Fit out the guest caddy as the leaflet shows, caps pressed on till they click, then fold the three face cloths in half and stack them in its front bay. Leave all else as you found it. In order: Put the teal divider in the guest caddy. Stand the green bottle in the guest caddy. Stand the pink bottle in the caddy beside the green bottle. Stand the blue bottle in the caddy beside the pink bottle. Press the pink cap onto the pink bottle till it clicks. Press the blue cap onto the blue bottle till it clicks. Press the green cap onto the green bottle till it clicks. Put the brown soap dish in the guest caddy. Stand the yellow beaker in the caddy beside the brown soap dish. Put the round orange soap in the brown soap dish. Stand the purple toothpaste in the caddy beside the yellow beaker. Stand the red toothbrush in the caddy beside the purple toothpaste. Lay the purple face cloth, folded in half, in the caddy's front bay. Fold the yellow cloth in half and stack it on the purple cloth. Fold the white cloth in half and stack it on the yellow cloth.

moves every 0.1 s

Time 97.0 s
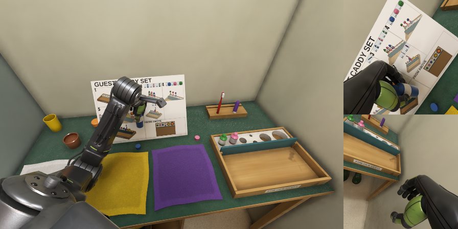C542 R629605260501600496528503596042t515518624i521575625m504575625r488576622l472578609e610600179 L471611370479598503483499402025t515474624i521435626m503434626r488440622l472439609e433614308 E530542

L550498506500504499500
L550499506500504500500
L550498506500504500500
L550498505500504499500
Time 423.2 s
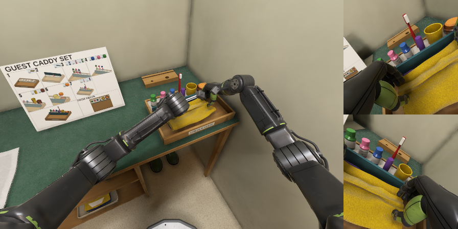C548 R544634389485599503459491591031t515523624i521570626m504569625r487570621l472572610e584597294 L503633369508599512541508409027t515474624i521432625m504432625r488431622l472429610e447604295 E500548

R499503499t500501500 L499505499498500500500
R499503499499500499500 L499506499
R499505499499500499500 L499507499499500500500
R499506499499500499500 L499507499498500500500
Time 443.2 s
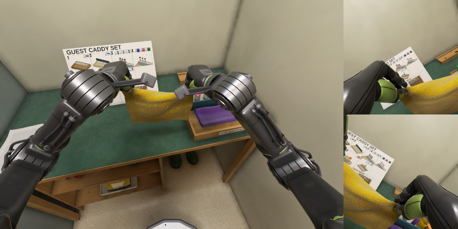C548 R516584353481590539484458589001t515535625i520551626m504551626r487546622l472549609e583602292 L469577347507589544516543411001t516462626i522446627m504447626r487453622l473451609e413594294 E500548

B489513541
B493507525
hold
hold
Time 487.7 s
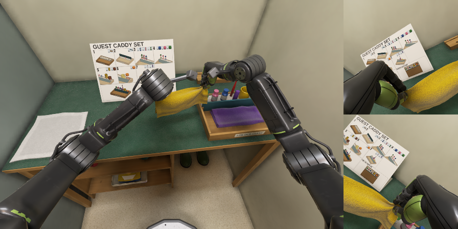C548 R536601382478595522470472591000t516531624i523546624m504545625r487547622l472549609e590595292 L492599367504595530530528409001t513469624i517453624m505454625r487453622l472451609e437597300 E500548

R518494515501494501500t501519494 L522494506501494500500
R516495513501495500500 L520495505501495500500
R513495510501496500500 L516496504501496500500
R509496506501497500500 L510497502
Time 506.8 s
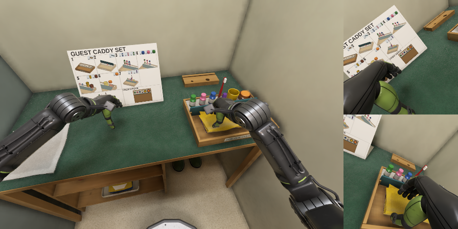C548 R543617348487598514507486599046t515516624i521577626m504577625r488578622l473580609e591613272 L445619355515598513494514401090t515506625i521401626m504401625r487401621l473402606e383591265 E500548

B497521569
B498519562
B499516552
B499513539
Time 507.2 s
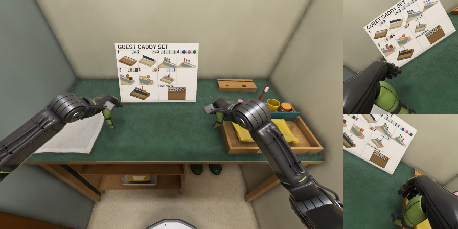C548 R544617348487598514507486599046t515516624i521577626m504577625r488578622l473580609e594613270 L445619355515598513494514401090t515506625i521401626m504401625r487401621l473402606e386591269 E500548

B499508524
B500503510
hold
hold
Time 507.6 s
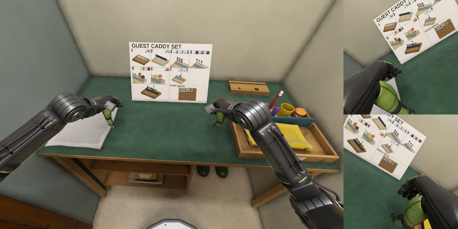C548 R544617348487598514507486599046t515516624i521577626m504577625r488578622l473580609e594613270 L446619355515598513494514401090t515506625i521401626m504401625r487401621l473402606e386591269 E500548

hold
hold
hold
hold
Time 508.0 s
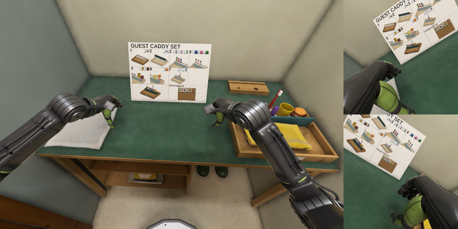C548 R544617348487598514507486599046t515516624i521577626m504577625r488578622l473580609e593613270 L445619355515598513494514401090t515506625i521401626m504401625r487401621l473402606e385591269 E500548

hold
L500499499
L497501501
L493505502499500501500
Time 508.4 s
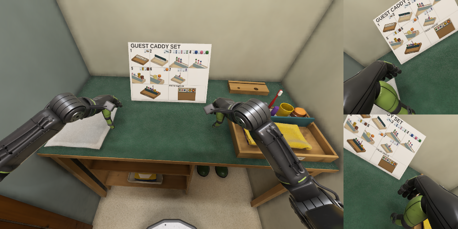C548 R543617348487598514507486599046t515516624i521577626m504577625r488578622l473580609e593613270 L445619355515598513494514401090t515506625i521401626m504401625r487401621l473402606e385591268 E500548

L486511505498500502500
L479516508497500502500
L474519510496500502500
L473520510496500502500
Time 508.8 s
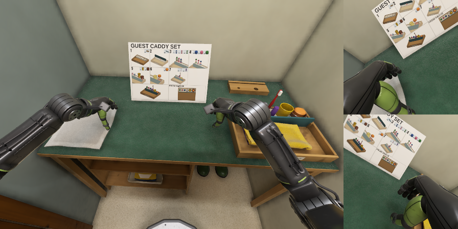C548 R543617348487598514507486599046t515516624i521577626m504577625r488578622l473580609e593613270 L436626358512599508493509401090t515506625i521401626m504401625r487401621l473402606e384590268 E500548

L473521511496500503500
L473521510496499503500
L479519508497499502500
L485517506498500502500
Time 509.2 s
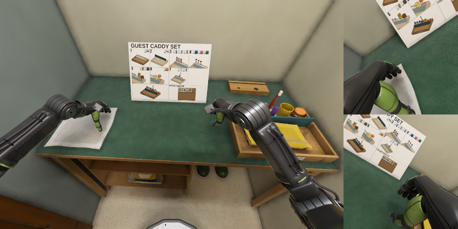C548 R544617348487598514507486599046t515516624i521577626m504577625r488578622l473580609e593613270 L425635363509600502494503400090t515506625i521401626m504401625r487401621l473402606e385590268 E500548

L491516504
L495514501
L498512499
L500509499
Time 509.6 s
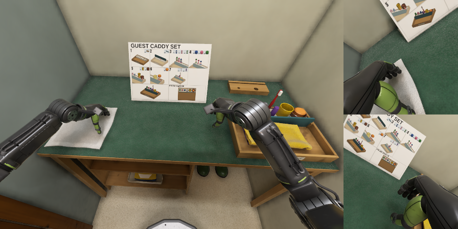C548 R544617348487598514507486599046t515516624i521577626m504577625r488578622l473580609e593613270 L422642364508600501493502400090t515506625i521401626m504401625r487401621l473402606e386592269 E500548

L501505500
hold
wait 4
L500498499
hold
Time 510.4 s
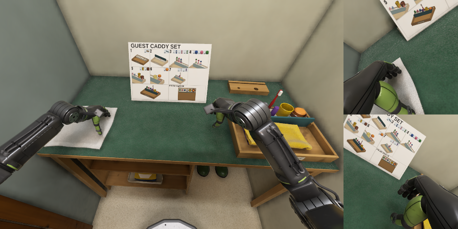C548 R544617348487598514507486599046t515516624i521577626m504577625r488578622l473580609e593613270 L422644364508600502493502400090t515506625i521401626m504401625r487401621l473402606e387593269 E500548

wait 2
L501499499
L501502499
L501504499
L500503499
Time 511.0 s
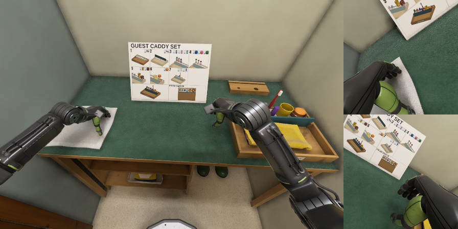C548 R544617348487598514507486599046t515516624i521577626m504577625r488578622l473580609e593613270 L422645364508600502493502400090t515506625i521401626m504401625r487401621l473402606e387593269 E500548

L501501499
L501500499
L501501499
hold
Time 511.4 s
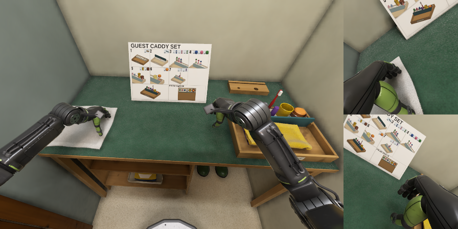C548 R544617348487598514507486599046t515516624i521577626m504577625r488578622l473580609e593613270 L422646364508600502493502400090t515506625i521401626m504401625r487401621l473402606e387593268 E500548

L502500499
L503500499
L507500499
L511499498
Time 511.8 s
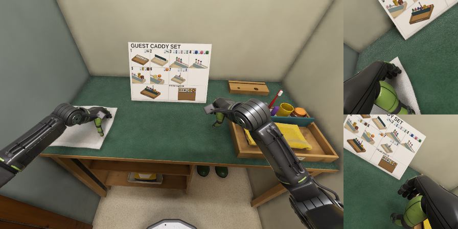C548 R544617348487598514507486599046t515516624i521577626m504577625r488578622l473580609e593613270 L423646364508600502493502400090t515506625i521401626m504401625r487401621l473402606e387594269 E500548

L514499498
L515501498
L516501498
L516500498
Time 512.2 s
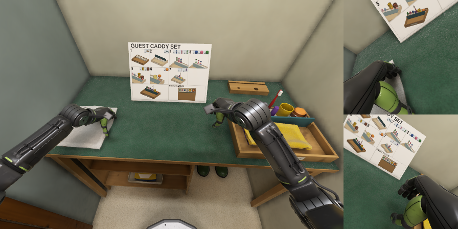C548 R544617348487598514507486599046t515516624i521577626m504577625r488578622l473580609e593613270 L430647364508600502493502400090t515506624i521401626m504401625r487401621l473402606e390596270 E500548

L516499499
L516499498
L516499498
L516500498
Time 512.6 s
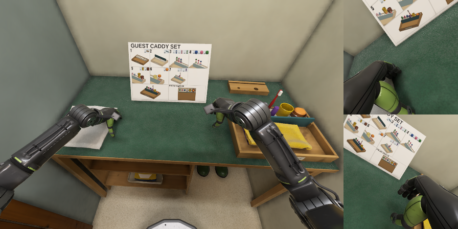C548 R543617348487598514507486599046t515516624i521577626m504577625r488578622l473580609e593613270 L436647363508600502493502400090t515506624i521401626m504401625r487401621l473402606e392598271 E500548

L516500498
L517499498
L516499499
L516500499
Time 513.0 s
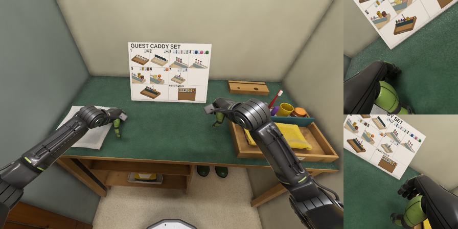C548 R543617348487598514507486599046t515516624i521577626m504577625r488578622l473580609e593613270 L444647363508600502493502400090t515506624i521401626m504401625r487401621l473402606e395600273 E500548

L515501498
L514500498
L512500498499500500500
L508501499
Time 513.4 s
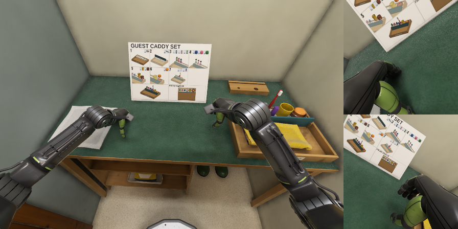C548 R543617348487598514507486599046t515516624i521577626m504577625r488578622l473580609e593613270 L449647362508600501493502400090t514506624i521401626m504400625r487401621l473402606e398602275 E500548

L505501499t501500500
hold
Lm501500501
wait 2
L498497499500500500500t501488500i500511500m501512500r500513500l500511503
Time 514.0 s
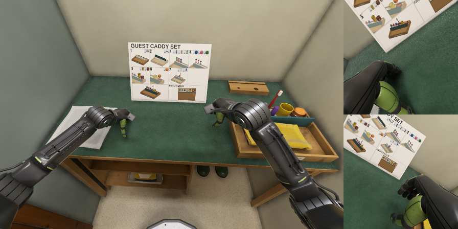C548 R543617348487598514507486599046t515516624i521577626m504577625r488578622l473580609e593613270 L450647363507600502493502400090t515506624i521401626m504400625r487401621l473402606e399602275 E500548

L495494499
L490488499t500489500i500510500m500511500r500512500l500512502
L486483499t500490500i500510500m500512500r500512500l499508500
L480485500501500499500t499489500i500511500m500511500r500505500l499505499
